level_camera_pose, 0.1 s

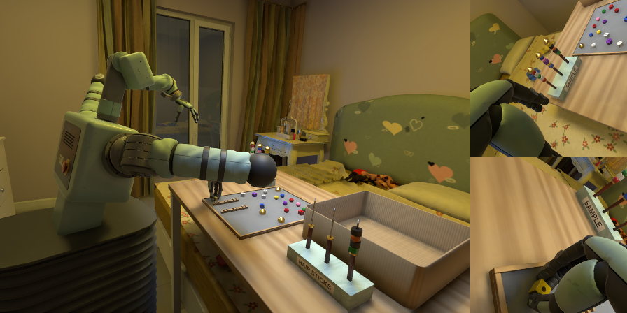R -64 408 961, 0 100 0, 40 0 92, 14, tips 13 25 105, 18 52 106, 4 51 106. L -239 132 1265, 0 100 0, -100 0 -4, 81, tips 13 10 103, 18 -89 104, 3 -90 105. Base. Camera 1209, 1 23 97, 100 -5 0
R484602490500600500540500592014t500500500i500500500m500500500 L440533566500600500400500496081t500500500i500500500m500500500 B500500500

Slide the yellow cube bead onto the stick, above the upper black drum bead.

R484602490501600500540500592000t500502499i500499499m500499499
